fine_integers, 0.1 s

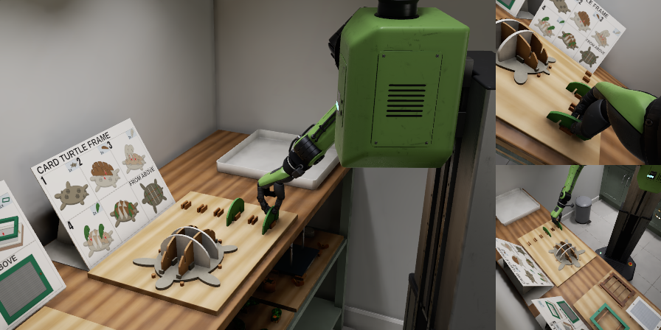R 227 -558 71, 0 0 -100, 91 -42 0, 4, tips 15 35 125, 23 55 125, 6 54 125, -10 40 66. Base. Camera 272 973 872, 1 -92 -40, -100 -1 0
22697,-55770,7093,-26409,-16958,16,420,1502,3489,12462,2339,5464,12535,632,5352,12541,-995,4018,6586,0,0,0

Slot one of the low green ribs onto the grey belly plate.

22697,-55797,7934,-26394,-16958,36,0,1552,4444,12213,2294,4962,12438,633,5303,12447,-1001,4057,6568,0,0,2
